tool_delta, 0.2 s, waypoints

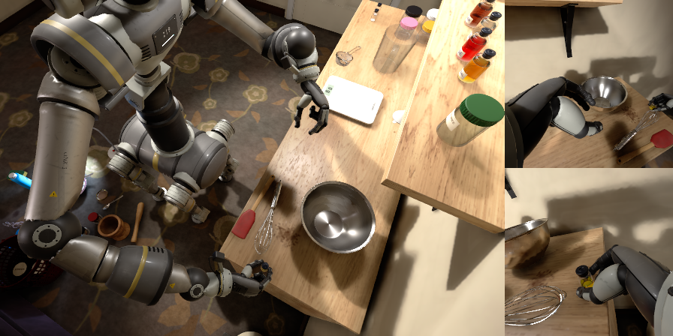R 33 755 77, 55 58 60, 75 -2 -67, 8, tips 13 24 104, 13 53 105, 5 37 62, -9 34 55, -18 33 50. L 136 548 398, -32 76 -56, -85 2 52, 27, tips 13 -20 105, 20 -59 105, 5 -59 105, -8 -34 56, -18 -33 50. Camera 769, 0 89 45, 100 0 0

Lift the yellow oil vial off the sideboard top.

R501500499500500500492t501516495i502487495m500500497r500500497l501500498 L500500500500500500501t500500500i500500500m500501499r500501500l500500500
